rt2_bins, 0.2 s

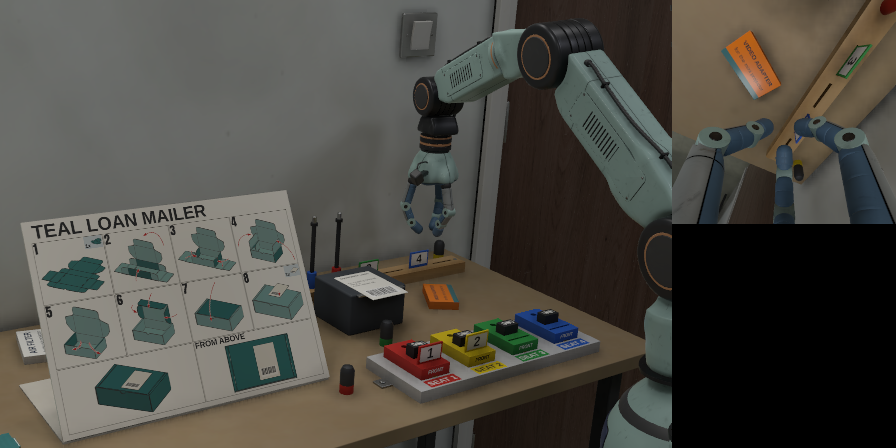R 500 -301 122, -2 1 -100, 91 -42 -2, 26, tips 0 -21 147, 18 10 147, -18 11 146. Base. Camera -263 1409 702, 47 -83 -30, -86 -51 5

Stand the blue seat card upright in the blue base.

0 145 109 118 127 127 128 209 128 128 128 128 128 128 128 128 128 128 128 128
